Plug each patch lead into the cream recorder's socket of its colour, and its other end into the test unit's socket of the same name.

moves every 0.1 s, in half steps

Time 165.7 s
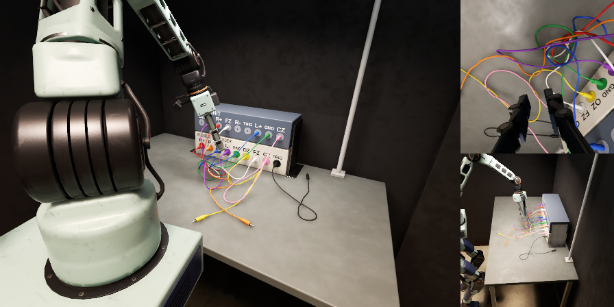C523 R490571437535594505487499599026e443456366

R538534396498554500500
R538536394498554502500
R538534394500552502500
R541536392500550500500
R540536394498548500500
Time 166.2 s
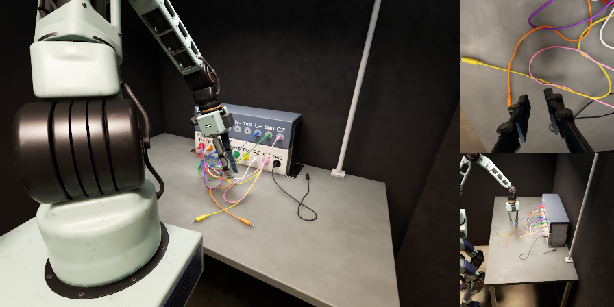C523 R502581408533594488536499593026e443454364

R539534400498544502500
R538532406500542500500
R532526423500534500500
R521518443500524500500
R513510468498514500500
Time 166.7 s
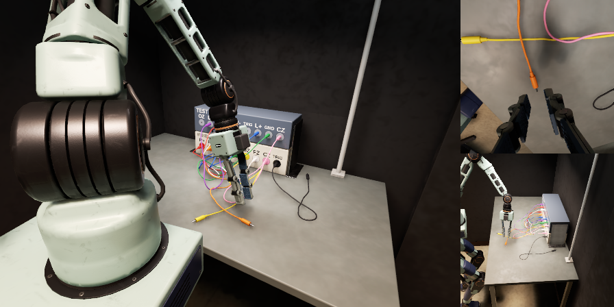C523 R510588387527594479563500578026e448455366

R505504487498506500500
hold
hold
R500516502
R502534502
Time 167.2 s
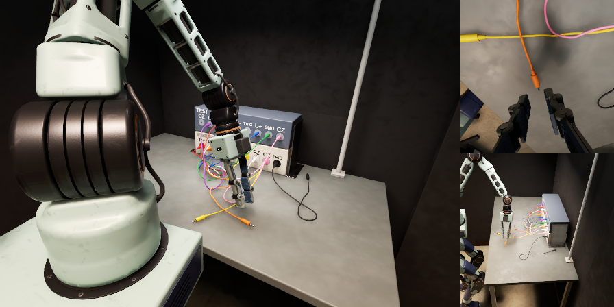C523 R510591387526594478564500577026e448456368

R502548500
R502552500
R502548500
R502540500
R500528500502498500500
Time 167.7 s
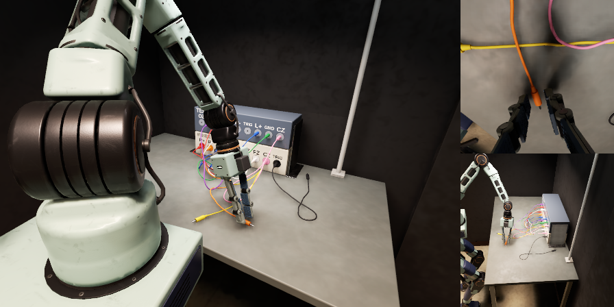C523 R511604387526594478564500577026e451464377

R500518500
R498508500
R498506500500500500490
R498506500500500500490
R498506500500500500490
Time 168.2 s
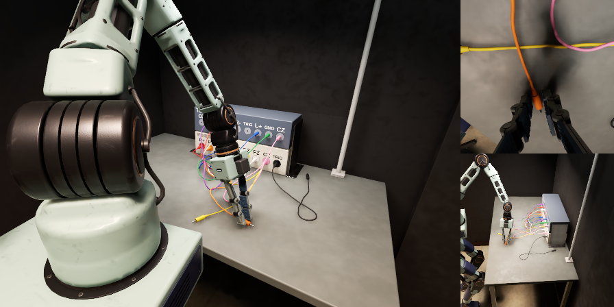C523 R511605387527594479564500577016e451465378

R500506500500500500481
hold
hold
hold
hold
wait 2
